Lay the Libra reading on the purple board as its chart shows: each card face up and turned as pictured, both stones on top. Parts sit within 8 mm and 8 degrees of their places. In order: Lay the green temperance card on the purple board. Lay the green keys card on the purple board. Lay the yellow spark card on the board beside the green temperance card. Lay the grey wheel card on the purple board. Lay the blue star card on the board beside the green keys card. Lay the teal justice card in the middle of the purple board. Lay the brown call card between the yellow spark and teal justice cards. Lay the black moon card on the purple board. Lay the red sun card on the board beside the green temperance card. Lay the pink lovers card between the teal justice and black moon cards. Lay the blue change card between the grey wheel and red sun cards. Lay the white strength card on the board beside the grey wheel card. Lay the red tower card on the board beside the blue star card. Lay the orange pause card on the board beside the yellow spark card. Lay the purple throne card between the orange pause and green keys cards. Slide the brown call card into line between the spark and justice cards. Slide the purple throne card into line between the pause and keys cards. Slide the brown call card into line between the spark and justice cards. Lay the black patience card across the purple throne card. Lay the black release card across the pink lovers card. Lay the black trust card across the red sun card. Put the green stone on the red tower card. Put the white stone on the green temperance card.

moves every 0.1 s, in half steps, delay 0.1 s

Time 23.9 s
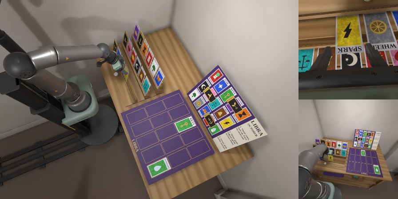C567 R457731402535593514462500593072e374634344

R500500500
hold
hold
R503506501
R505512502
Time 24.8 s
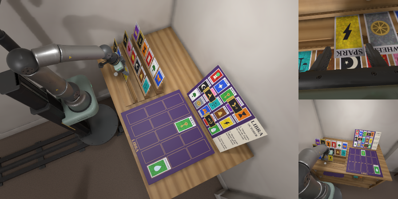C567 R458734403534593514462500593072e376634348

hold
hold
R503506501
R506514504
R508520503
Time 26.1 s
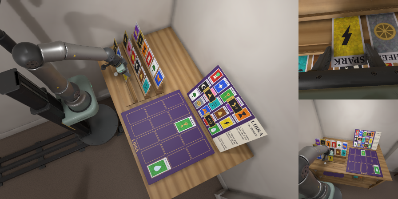C567 R460740404534593514462500593067e379633354

hold
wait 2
R500478500
R499454498
R496446488
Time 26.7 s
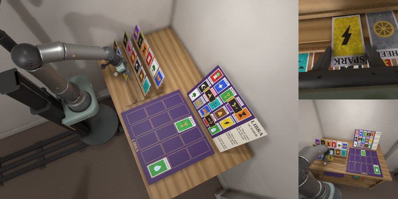C567 R460737404534593514462500593067e378633353

R497446477e479508444
R513452449
R531458422
R542468410
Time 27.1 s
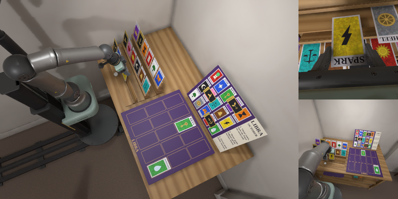C567 R462725395534593514462500593067e373635341

R549476406
R552484407500498500500e507504479
R551488405e513504482
R551490405e518502491
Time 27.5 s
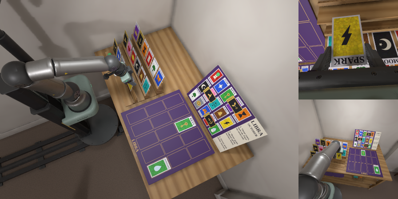C567 R474720372534593515461499592067e373637334

R552492407e522502496
R554496406e530502494
R554498406e535506485
R553498404499500498500e538512468
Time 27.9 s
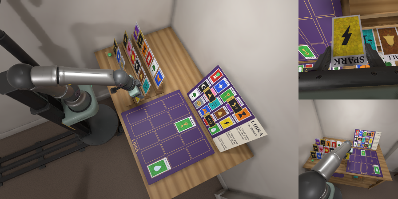C567 R485719354534593515461499592067e378637333

R551498405e539520452
R551502405
R553504404
R552506403
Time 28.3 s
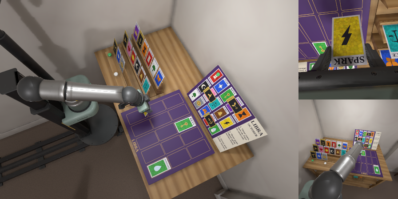C567 R498719330534593515461500592067e390644319

R551508405
R549510406
R549512406498498501500
R551512405
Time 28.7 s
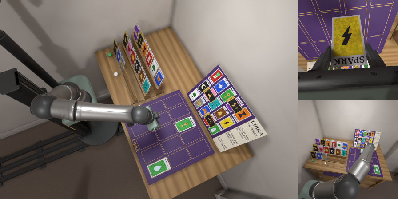C567 R509721308534593515460500592067e400654306

R552516407499500498500
R550518408
R549520406e556558470
R550524408e562562476
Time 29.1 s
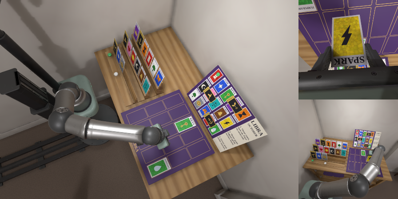C567 R520725288534593515460500592067e412668297

R549530411e566568480
R547538414
R541542426
R528542448
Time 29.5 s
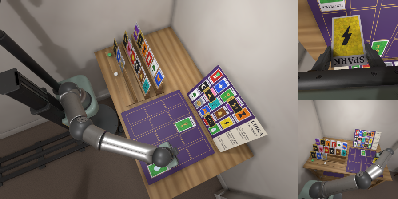C567 R530733269534593515460500592067e427684293

R515536472
R505520488
hold
hold
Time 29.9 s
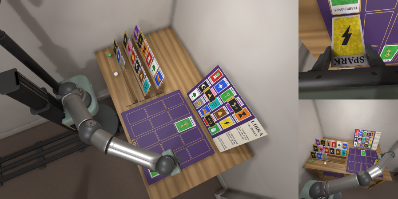C567 R532739265534593515460500592067e430689293

hold
R508512503
R517526507500498500500
R531530513501498497500
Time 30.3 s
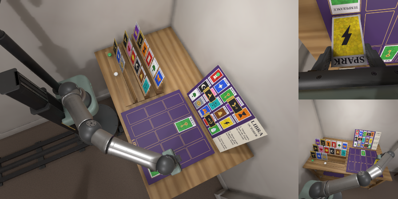C567 R534741266534593515459500591067e431691293

R540526518
R540532518501500497500
R537534515
R529534513503502496500
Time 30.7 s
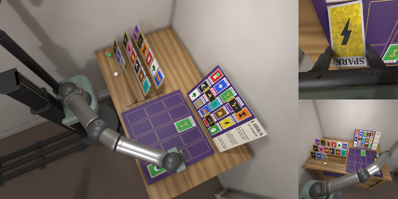C567 R543748270536592516459501591066e438697296

R527534513
R522534509501500497500
R520534508
R512532505501500497500
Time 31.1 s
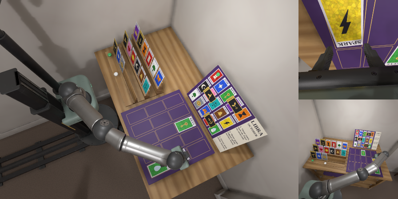C567 R548755272538591517459500591065e442703297

R509526504
R505514502
R504506503502500499511
R500500500
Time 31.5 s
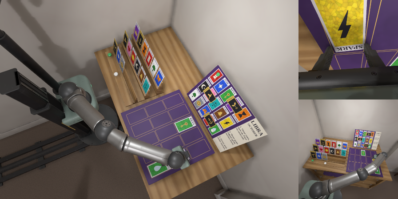C567 R549759273539591517459500591076e443705297

hold
hold
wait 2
R499484498
R495468494500500500474
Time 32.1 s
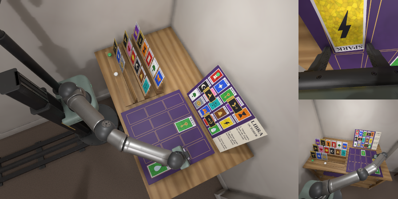C567 R549759273539590518459500591076e442704297

R477472476501500497500
R459486453501500493500
R448492436506500486500
R446494433509500482500e427494447
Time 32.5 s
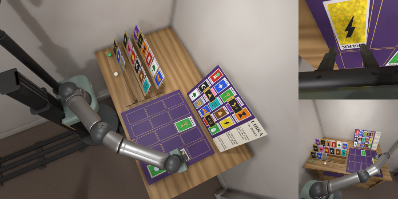C567 R543754265543589518459501591050e433701289

R447500435507500483500
R455504449505500488500
R471516468504500494500
R488522486
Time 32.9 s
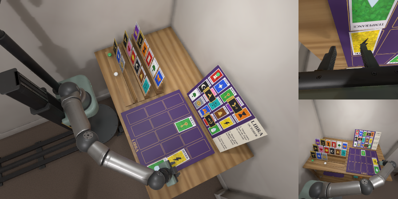C567 R532754252552583522460500592050e421702281

R496516497
R500508500
hold
hold
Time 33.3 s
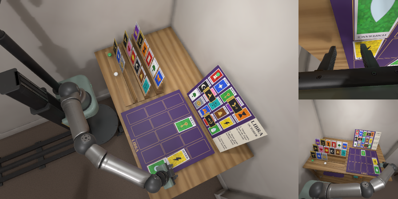C567 R531757251552582523460500592050e421703281

R498506501
R498510501
R499512498
R499508498
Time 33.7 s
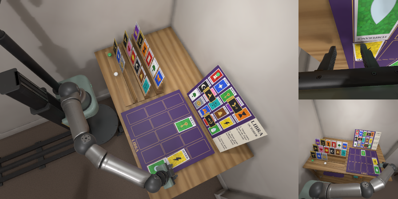C567 R531758252552582523460500592050e421704280

R503504501
R504502503
R504502503
R504502504
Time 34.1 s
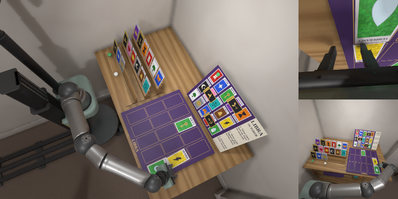C567 R531759252552582523460500592050e421704280

R507502505
R507502505
R504502504
R503502505
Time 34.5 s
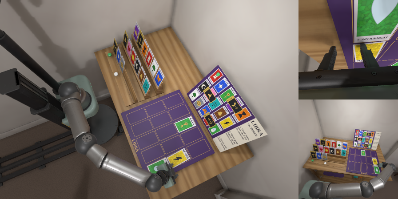C567 R532759252552582523460500592050e422704281

hold
hold
R499492498
R496482497
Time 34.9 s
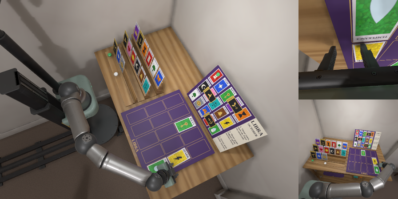C567 R532759253552582523460500591050e422704281

R495482498
R497494499
hold
hold
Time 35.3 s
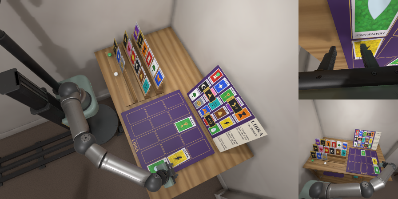C567 R532756253552582523460500592050e421703281

R487482513
R473466531
R459462556
R454472579501500502522
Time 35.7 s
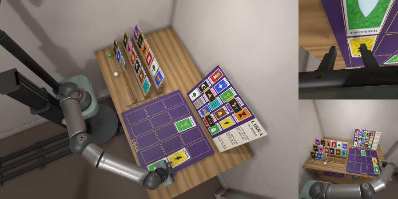C567 R528752257552582522460501592050e412694280

R452474593e437422513
R454480596e446424522
R456482596
R459482596501500502500
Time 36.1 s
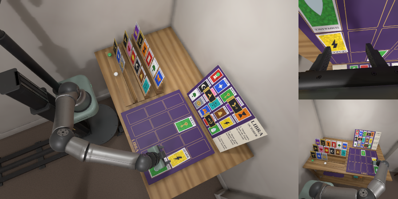C567 R517747278552583522460500592072e399677284

R461480597
R462480599
R461482597499500503500
R461482597
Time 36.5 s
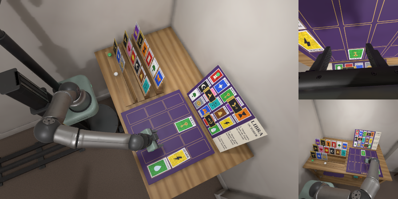C567 R508742300551583522461500592072e392663293

R464482598
R463482597501500502500
R464480598
R464480598
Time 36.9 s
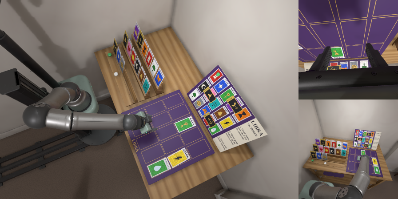C567 R500738321550584521461500592072e387651305

R464482598499500503500
R464482598
R464480598
R461480597
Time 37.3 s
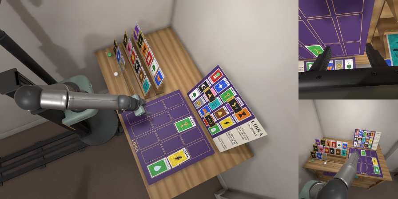C567 R492734343550584520461501592072e382642321

R461482597501500502500
R463482597
R461482597501498502500
R461482597
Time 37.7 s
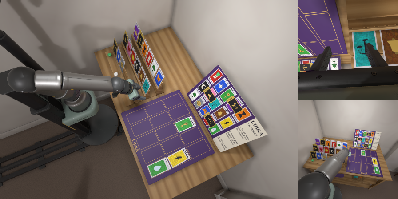C567 R483730365549585520462500592072e377637334

R461482597499500503500
R459482596
R457482597
R456484596
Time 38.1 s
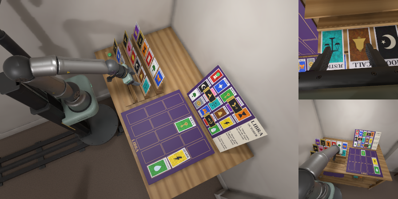C567 R474726386548586519462501592072e372635342

R452486597501500502500
R449488595
R445492592499500503500e503496514
R441498588
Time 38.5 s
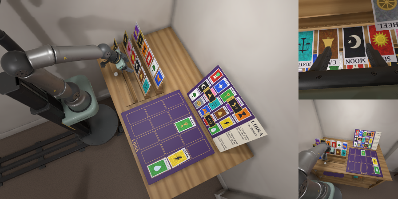C567 R463723408547586519462500593072e371634347

R437512571
R436526547
R450542516501500502500
R468552494
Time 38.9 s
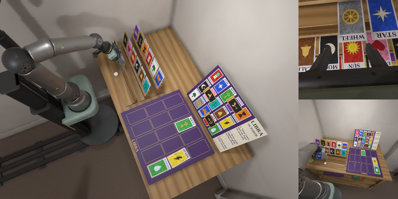C567 R449727421547586519462501593072e370634349

R490546494
R505534502
R508518503
hold
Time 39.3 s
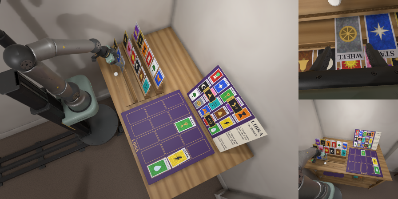C567 R448736420546587519462500593072e372633353

hold
hold
R504506500
R507512501
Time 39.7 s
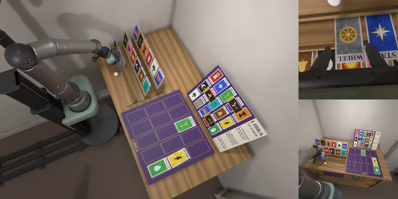C567 R448736420546587519462500593072e372633354

R508514503
R506512504
hold
R500502500
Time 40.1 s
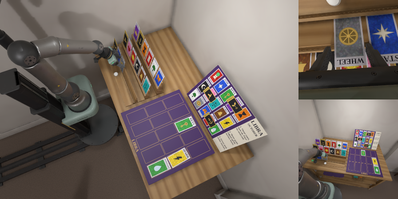C567 R450739421546587519462500593072e374633356

hold
hold
R504506503
R506512504
hold
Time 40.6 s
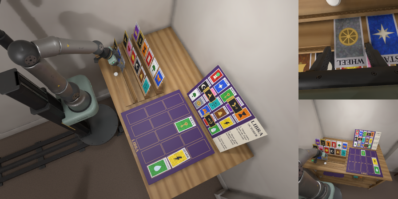C567 R450740421546587519462500593072e375633358

hold
R500500500
R500502500500500500493
hold
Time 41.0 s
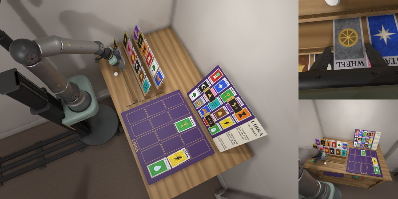C567 R450741421546587519462500593071e376633358

hold
hold
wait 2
R500478500
R500456500
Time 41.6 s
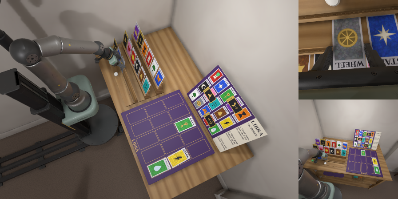C567 R450739421546587519462500593067e375633357

R497452495
R498462483
R513478458498500505500
R529494432495500512500
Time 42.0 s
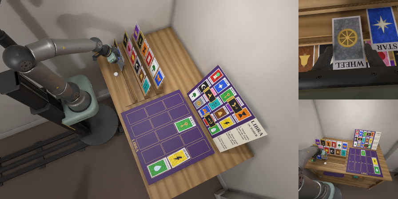C567 R451731416545587518462500593067e370634349

R539506416491498518500
R541510408489498523500
R542512405489500528500e531498509
R540512404487500529500
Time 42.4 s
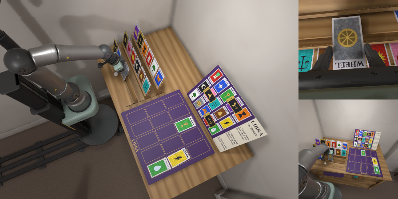C567 R460732396529595512462500592067e375634348

R540510404487500529500
R540508402487500527500
R540508400487498527500
R537508403487498529500
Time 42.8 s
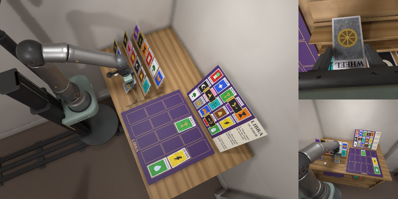C567 R469734375508600503461500592067e385633362

R537508403487500529500
R535510400487500527500
R532512399487498527500
R532514402487498529500
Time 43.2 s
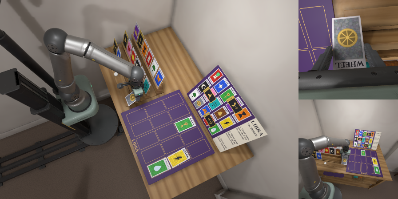C567 R477736353486599494460500592067e406639379

R532518402487500529500
R530522403487500527500e612562514
R529528405487498527500e606568503
R528536408487498527500e604574489
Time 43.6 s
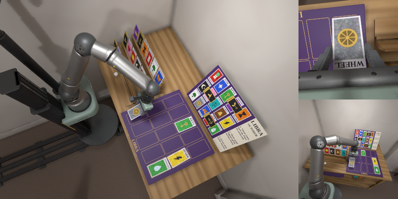C567 R484741331465592485460500592067e431653382

R524546414487500524500e593576481
R520552428490500521500
R513548454494500514500
R506540477
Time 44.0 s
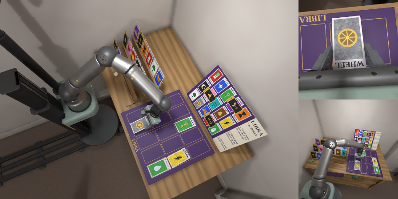C567 R488752316450584479460499592067e449668377

R503522492
hold
hold
hold
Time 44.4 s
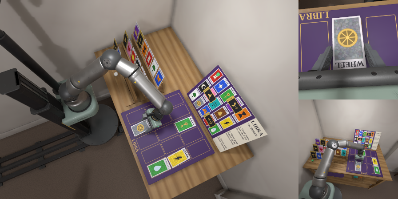C567 R488754315450584478460500592067e450670376

R500508500
R501518502
R504520503
R504516503
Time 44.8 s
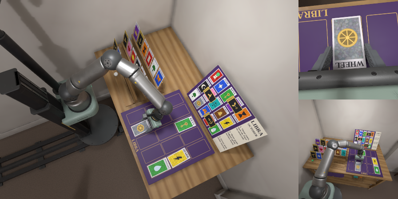C567 R489757315450584478460500592067e451671376

R503510501
R502504499500500500509
R500500500
hold
